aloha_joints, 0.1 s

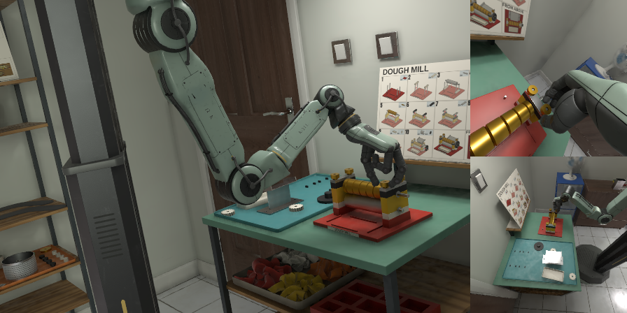R joints -20 12 110 -33 -101 50, 588 75 908, 0 0 -100, 73 -69 0, 27, tips 16 33 148, 31 79 150, 7 79 149, -14 51 69. Torso joints 665. Base. Camera -1 -1158 1300, 16 97 -20, 97 -19 -16
[-0.341, 0.207, 1.921, -0.573, -1.763, 0.879, 0.23, 0.016, 0.033, 0.148, 0.031, 0.079, 0.150, 0.007, 0.079, 0.149, -0.014, 0.051, 0.069, 0.665, 0.000, 0.000, 0.000]

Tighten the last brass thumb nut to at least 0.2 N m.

[-0.342, 0.207, 1.921, -0.573, -1.763, 0.879, 0.27, 0.019, 0.031, 0.149, 0.031, 0.082, 0.150, 0.007, 0.081, 0.149, -0.014, 0.050, 0.075, 0.665, 0.000, 0.000, 0.000]
